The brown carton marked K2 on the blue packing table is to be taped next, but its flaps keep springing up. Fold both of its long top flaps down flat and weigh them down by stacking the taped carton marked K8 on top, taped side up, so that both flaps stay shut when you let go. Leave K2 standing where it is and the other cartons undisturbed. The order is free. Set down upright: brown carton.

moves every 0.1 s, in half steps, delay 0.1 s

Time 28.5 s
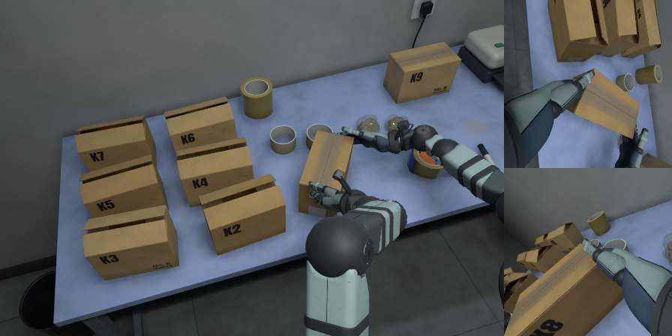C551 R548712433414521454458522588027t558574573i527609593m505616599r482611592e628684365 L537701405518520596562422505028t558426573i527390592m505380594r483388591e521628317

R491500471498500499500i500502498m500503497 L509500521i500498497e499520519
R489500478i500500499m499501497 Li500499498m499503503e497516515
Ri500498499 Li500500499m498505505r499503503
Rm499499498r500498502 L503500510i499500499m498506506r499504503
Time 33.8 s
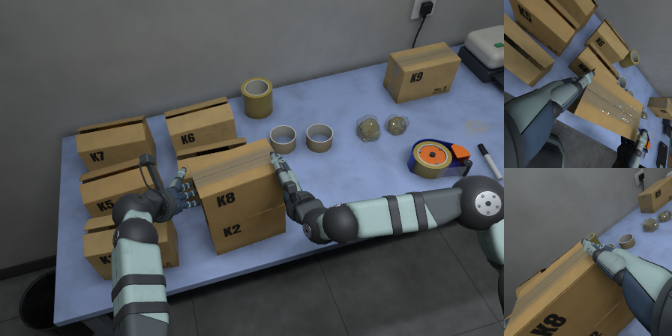C551 R491679389410522537541521589032t558573573i528612590m505625590r482612591e584644346 L461669379584522550546422457029t558426573i527384586m505385599r481384588e457639274

R544488514i500510490r497510490 L465488483502500494500i501494492m497488490r500492491
R562472519i501508491r499509490e560486525 L450472474502494497500m500487487
R571458521r501505494 L440458470503492500500m502491489
R574450523r501503496 L435450471500488500500
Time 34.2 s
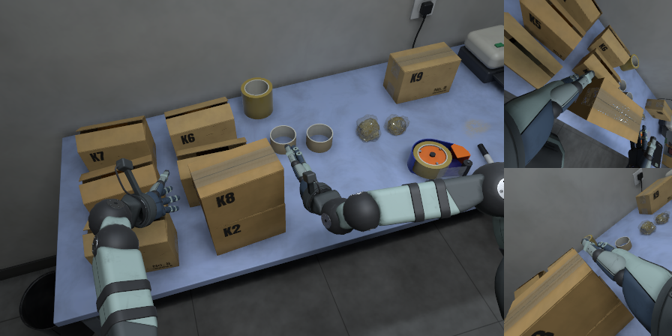C551 R503674393409522536540522589041t558573573i528622579m505632582r480622581e597641350 L450664375583519553545422457038t558426573i528379581m504371586r481376578e457639272

R572448523i501501499 L433448473500486500500
R569450524 L436450472500486500500
R558458519 L447458475500488500500m500497496
R545468512 L461468482500490500500
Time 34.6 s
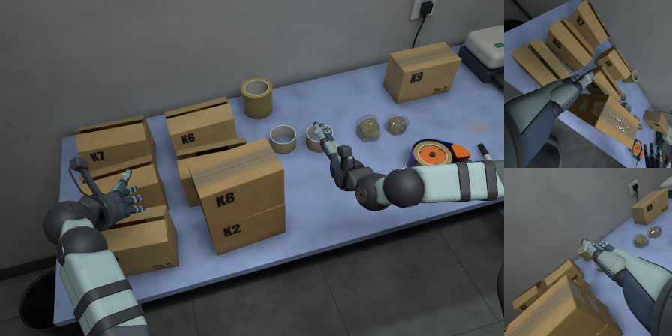C551 R517664399409522536540522589041t558573573i529623578m505632582r481623581e613636351 L435654370577519561549421463038t558426573i528379581m505371585r481376578e458637273

R527482507 L478482489
R510492502 L493492495
R503498500
hold
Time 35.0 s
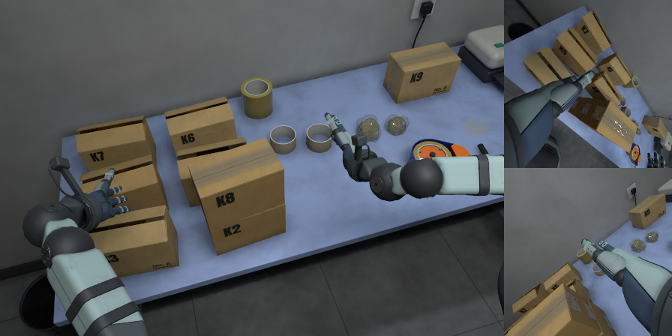C551 R520662400409522535540523589041t558573573i529623578m505632582r481623581e617635351 L432652369576519563550421464039t558426573i528379581m505369583r481376578e459636274

hold
hold
hold
R506500502 L508498499
hold
